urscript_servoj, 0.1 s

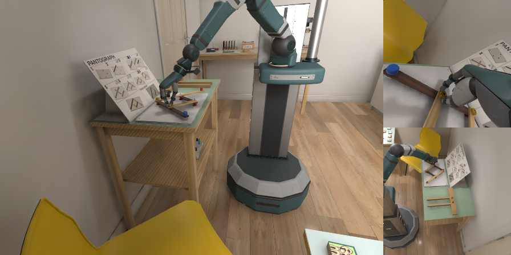R joints 53 38 97 4 0, 456 -504 854, 3 -5 -100, 60 -80 6, 0, tips 6 36 124, 24 56 125, 6 44 71. Torso joints 556. Base. Camera 1284 -164 1174, -85 -25 -46, -25 97 -7
servoj([0.9274, 0.6698, 1.6966, 0.0681, -0.0037])
rq_move(255)
set_thumb([0.006, 0.036, 0.124])
set_index([0.024, 0.056, 0.125])
set_middle([0.006, 0.044, 0.071])
set_torso([0.556])
set_base([0.000, 0.000, 0.0000])

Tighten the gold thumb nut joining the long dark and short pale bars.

set_thumb([0.015, 0.042, 0.122])
set_index([0.020, 0.051, 0.122])
set_base([0.000, 0.000, 0.0002])
